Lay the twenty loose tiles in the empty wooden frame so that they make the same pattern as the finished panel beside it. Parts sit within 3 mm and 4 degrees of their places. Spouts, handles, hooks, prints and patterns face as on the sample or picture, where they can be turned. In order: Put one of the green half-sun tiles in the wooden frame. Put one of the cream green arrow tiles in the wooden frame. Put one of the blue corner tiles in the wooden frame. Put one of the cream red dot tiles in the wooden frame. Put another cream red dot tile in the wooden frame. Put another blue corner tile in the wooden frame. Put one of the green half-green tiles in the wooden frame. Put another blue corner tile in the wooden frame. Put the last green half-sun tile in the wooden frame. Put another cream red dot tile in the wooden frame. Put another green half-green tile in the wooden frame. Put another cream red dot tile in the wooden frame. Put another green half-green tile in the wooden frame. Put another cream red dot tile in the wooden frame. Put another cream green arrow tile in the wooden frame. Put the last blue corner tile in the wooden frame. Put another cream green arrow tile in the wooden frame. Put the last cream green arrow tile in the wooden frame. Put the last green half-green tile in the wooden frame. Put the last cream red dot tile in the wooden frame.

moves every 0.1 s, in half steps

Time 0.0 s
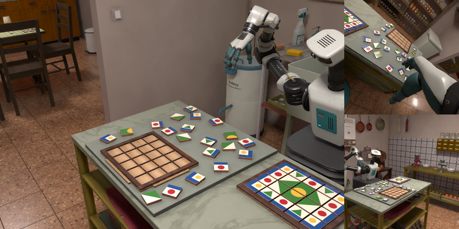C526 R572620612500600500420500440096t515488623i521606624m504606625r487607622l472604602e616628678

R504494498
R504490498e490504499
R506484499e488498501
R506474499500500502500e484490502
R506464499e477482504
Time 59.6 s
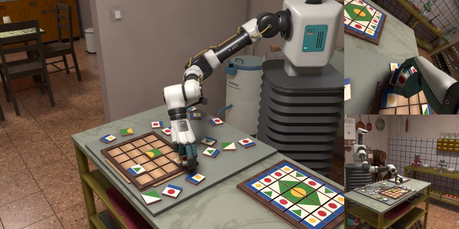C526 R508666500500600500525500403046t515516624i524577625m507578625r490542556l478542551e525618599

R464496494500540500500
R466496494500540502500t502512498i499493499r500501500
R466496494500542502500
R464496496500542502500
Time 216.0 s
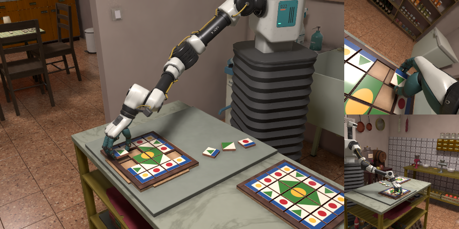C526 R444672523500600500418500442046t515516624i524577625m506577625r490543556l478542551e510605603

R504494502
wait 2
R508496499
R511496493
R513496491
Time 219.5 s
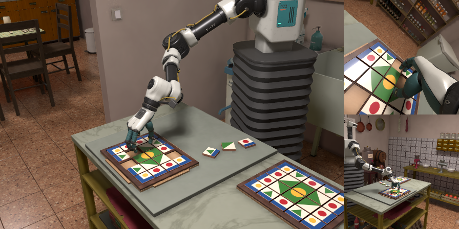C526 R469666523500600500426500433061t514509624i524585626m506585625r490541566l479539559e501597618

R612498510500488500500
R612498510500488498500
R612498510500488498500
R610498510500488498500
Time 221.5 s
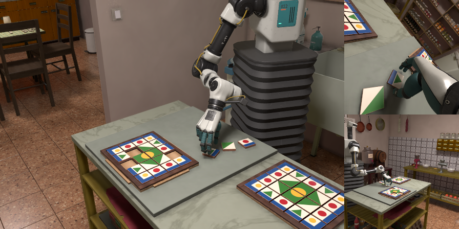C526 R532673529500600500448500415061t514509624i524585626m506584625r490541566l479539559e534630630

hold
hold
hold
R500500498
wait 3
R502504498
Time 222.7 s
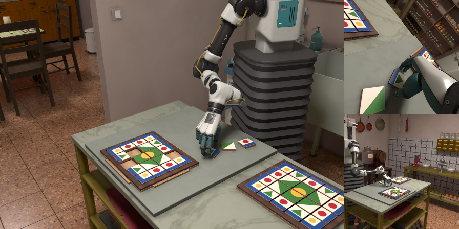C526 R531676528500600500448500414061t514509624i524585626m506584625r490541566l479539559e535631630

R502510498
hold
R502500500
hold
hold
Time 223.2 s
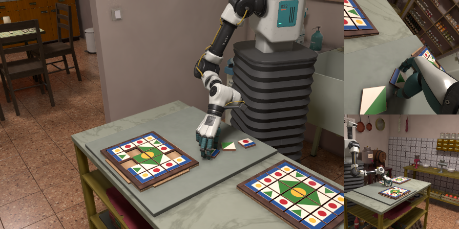C526 R531678528500600500448500414061t514509624i524585626m506584625r490541566l479539559e536631630

Rt501510500i499490500m500495500
hold
Rt500504500i500496500m500495500
Rt500498500i500499500m500495500
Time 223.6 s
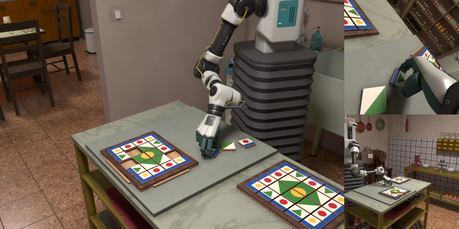C526 R531678528500600500448500414049t515515625i524579626m506579625r490541566l479539559e536631630

Rt500501500i500498500m500499500
Rt501506499i500496499m500499499r500500499
Rt501512499i500494499m500498499r500500497l500500497
Rt501512498i499494499m500496499
R502490500t500512498i499492499m500494499r500500497
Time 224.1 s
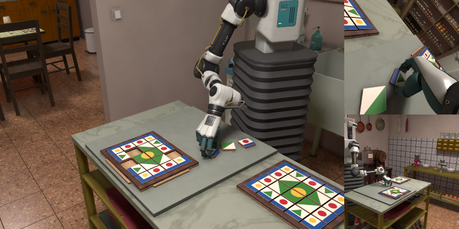C526 R531678528500600500448500414046t515517624i524578625m506578625r490540563l479539557e536631630

R502474500r500500497l501501498
R498462498500494500500l501501498
R494456495500484500500r500500497l500501498
R487460495500474500500
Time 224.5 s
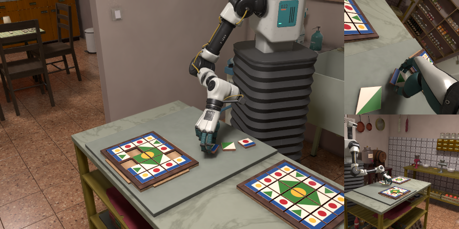C526 R531672528500600500452500412046t515516624i524577625m506578625r490540560l479541554e531628630

R479466490500466500500t501512499r500501497l500500498
R469472487500460500500
R460476484500456500500l500501498
R451484485500456500500t502512498r499501498
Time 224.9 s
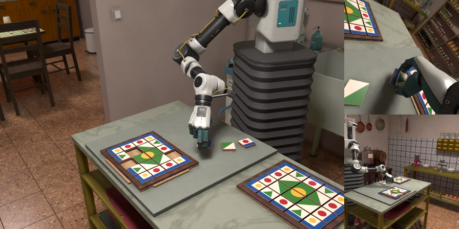C526 R523666525500600500481500402046t515516624i524577625m506578625r490541557l478541552e512614628

R447492486500458500500
R443496488500458500500
R441496490500458500500
R442496494500458500500
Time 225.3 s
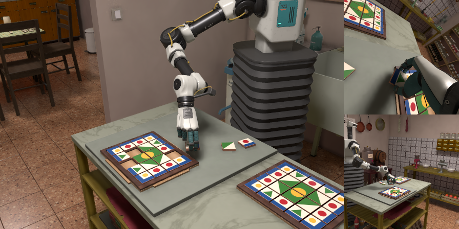C526 R511666523500600500511500401046t516516624i524577625m506577625r490542556l478542551e499594624

R446496496500460498500
R452496499500462500500
R456500499500464500500
R464506500500464500500
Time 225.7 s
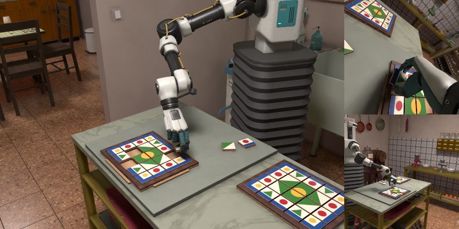C526 R502666522499600500533500406046t516516624i524577625m506577625r490542556l478542551e495584618

R472512501500464500500
R480514502500466500500
R486516502500472500500
R492514503500478500500
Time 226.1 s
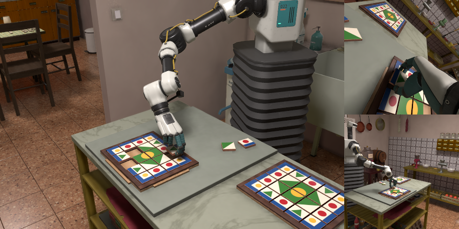C526 R496670522500600500554500416046t516516624i524577625m506577625r490542556l478542551e499591614

R496510502500486500500
R498504502500492500500
hold
hold
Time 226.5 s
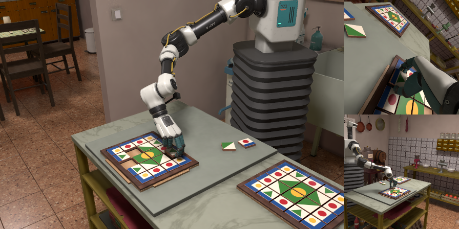C526 R495672523500600500559500419046t516516624i524577625m506577625r490542556l478542551e501594612

hold
Rt500512498r500501500l500500499
hold
R502496502
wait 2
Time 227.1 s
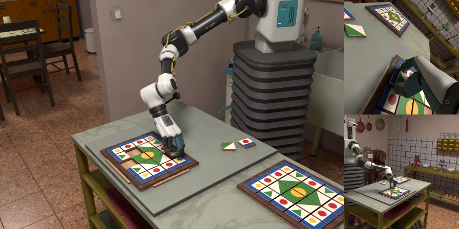C526 R495672523500600500559500419046t515516624i524577625m506577625r490543556l478542551e501594612

hold
R502498502
R502500504
R502502504
R504502502
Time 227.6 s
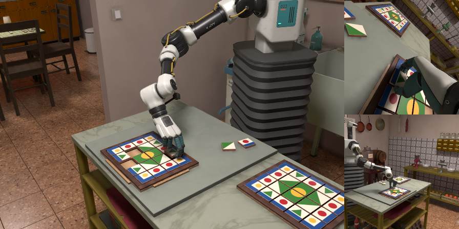C526 R495673523500600500559500419046t515516624i524577625m506577625r490543556l478542551e501595612

R504502500
hold
hold
hold
Rt500506500i500496500m500498500
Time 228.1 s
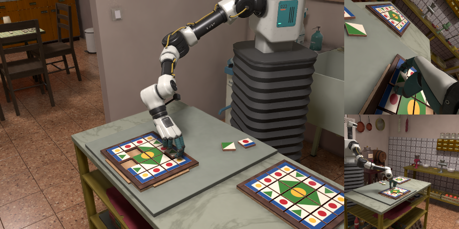C526 R495673523500600500559500419046t515516624i524577625m506577625r490543556l478542551e501595612

Rt500501500i500499500m500499500
Rt500498500i500502500m500502500
Rt500496500i500505500m500504500
Rt500494500i500507500m500507500r500499502l500499501
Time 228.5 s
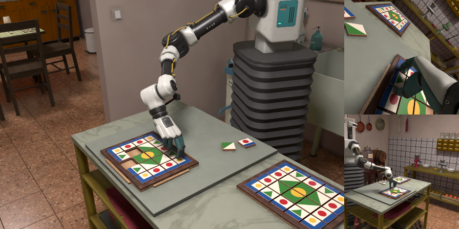C526 R495673523500600500559500419053t515513624i524581626m506581625r490543556l478542551e501595612

Rm500505500r500497503l501498505
Rt500498500m500502500r500498506l501499504
Rr500499504l501498504
R502488500l501499504
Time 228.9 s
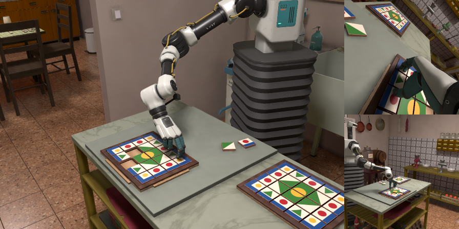C526 R495673523500600500559500419060t515509624i524585626m506584625r490540562l479539556e501595612

R502474500r500500502l500499504
R508462503500494500500r500500502l500500503
R517460506500486500500r500500502
R535468512500476500500r500500502
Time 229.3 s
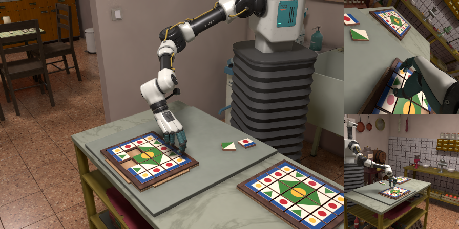C526 R497667524500600500564500423060t515509624i524585626m506584625r490540564l478539559e498590613

R555482516500468500500r500500502
R574492522500462500500
R590496526500460500500
R599496529500460500500
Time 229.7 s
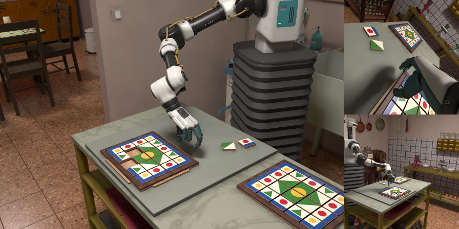C526 R510666527500600500579500439060t515509624i524585626m506584625r490540566l478539560e498588614

R609496532500462500500
R609498532500462500500
R603498531500462500500
R592502526500462500500
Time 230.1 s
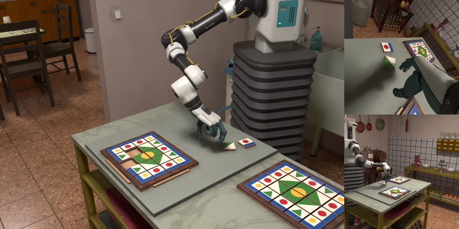C526 R533666534500600500594500466060t515509624i524585626m506584625r490540566l478539560e500594616

R580508521500462500500
R569516518502462498500
R555518514502466498500
R541520513500472500500
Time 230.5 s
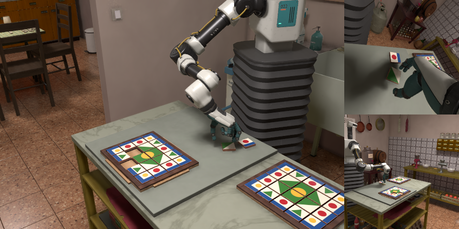C526 R546670537500600500599500490060t515509624i524585626m506584625r490540566l478539560e510609615

R529518509500478500500
R521514506500484500500
R514508504
R508504503500496500500
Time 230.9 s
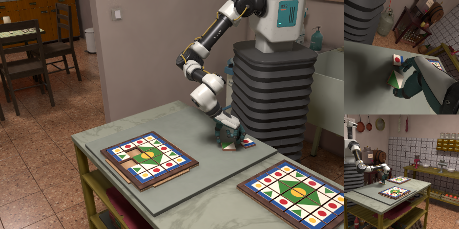C526 R549672538500600500600500499060t515509624i524585626m506584625r490540566l478539560e516616613

R504500502
hold
hold
R502504500
R502512500
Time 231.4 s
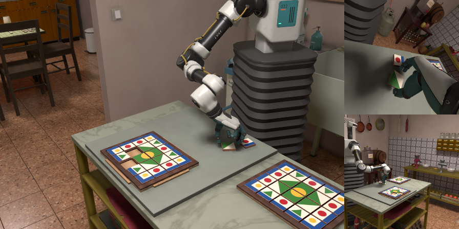C526 R549674539500600500600500500060t515509624i524585626m506584625r490540566l478539560e517616613

R504518500
R504518500
R502514500
R500510500
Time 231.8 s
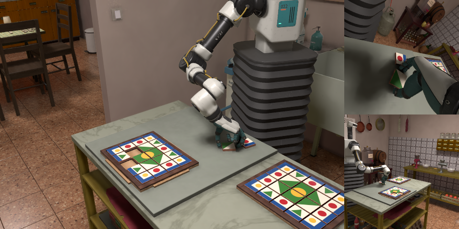C526 R550677539500600500600500500060t515509624i524585626m506584625r490540566l478539560e519619613

hold
R502500500
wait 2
Rt500505500i500490500m500495500
hold
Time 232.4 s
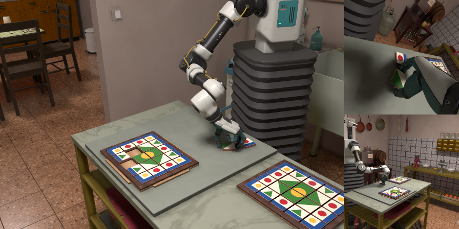C526 R549678539500600500600500500060t515509624i524584626m506584625r490540566l478539560e520619613

Rt500505500i500495500m500495500
Rt500504500i500497500m500495500
Rt500502500m500499500
Rt501506499i499495499m500499499r500500499l501501499
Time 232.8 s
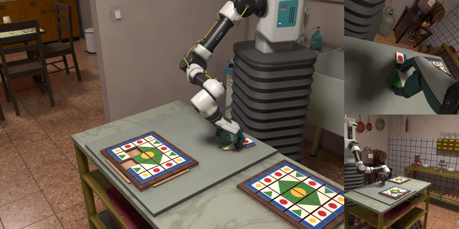C526 R549678539500600500600500500048t515514625i524577626m506577625r490540566l478539560e520619613

Rt501510499i499493499m500497499r500500497l501500497
Rt501511499m500496499l501500497
R502488500t501512499i499491499m500495500r500500497l501500497
R502474500r500500497l501500497
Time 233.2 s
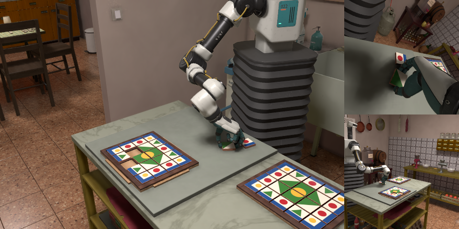C526 R549677539500600500600500500046t515515624i524576626m506577625r490540562l479539556e520619613

R498462498500504502500m500495499
R492458497500514502500r500500497l500500498
R481460494500526500500
R469466491500534500500m500496499r500501497l500501498
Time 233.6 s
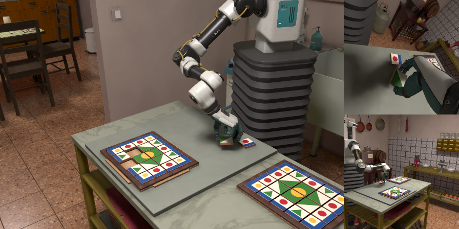C526 R546669538500600500599500488046t515514624i524575626m506576625r490540559l479539553e512612615

R459472487500538500500
R449478484500540500500
R442484480500542500500r500501499l500501499
R436490479500542500500
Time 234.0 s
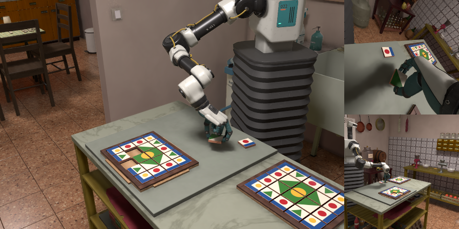C526 R536666534500600500592500461046t515514624i524575626m506576625r490541557l479541552e502598617

R436496479500540500500
R436498479500540500500r499501499l500501499
R438498477500540500500
R440496477500540500500
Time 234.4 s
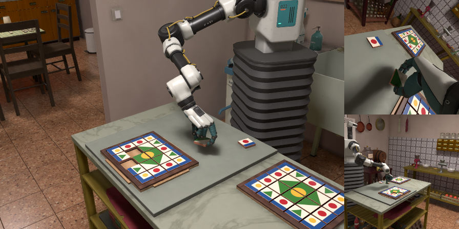C526 R524666530500600501580500440046t515514624i524575626m506576625r490542556l478542551e497588616

R442496480498540502500
R442496480500540502500
R442496480500540502500
R446498480500540500500
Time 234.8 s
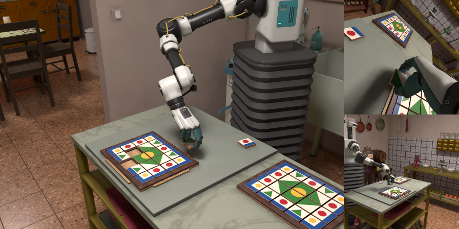C526 R510666525500600500557500418046t515514624i524575626m506576625r490542556l478542551e495583616

R446496482500540500500
R447496484500540500500
R447496486500540502500
R451498489500540502500
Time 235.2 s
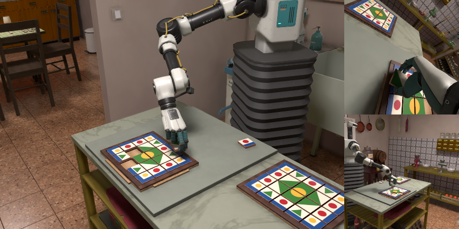C526 R499666522500600501532500405046t515514624i524575626m506576625r490542556l478542551e495582617

R451496491500540502500
R450496495498540502500
R452496497498540502500
R452496499500540500500
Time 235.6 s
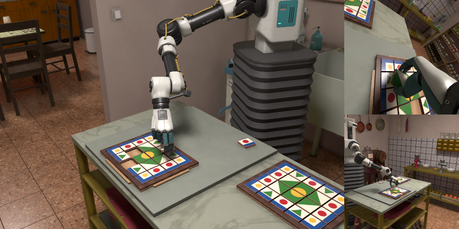C526 R489666521500600500505500400046t515514624i524575626m506576625r490542556l478542551e495584618

R451496503500542500500
R451496505500540500500
R451496509500540502500
R449496510500540502500
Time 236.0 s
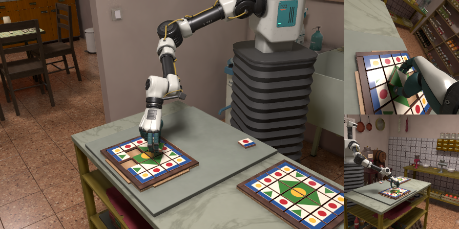C526 R478666521500600500477500403046t515514624i524575626m506576625r490542556l478542551e496586619

R450496515500540500500
R450496517500540500500
R450496517500540500500
R454496519500540500500
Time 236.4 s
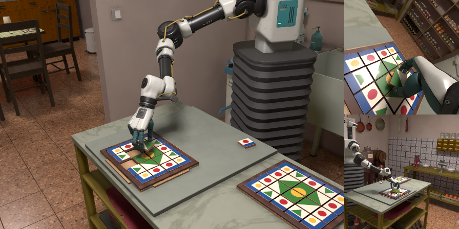C526 R467666524500600500451500413046t515514624i524575626m506576625r490542556l478542551e496586620

R458496518500540500500
R464500516500540502500
R470508515500538502500t500513498r500501500
R479514512500534500500
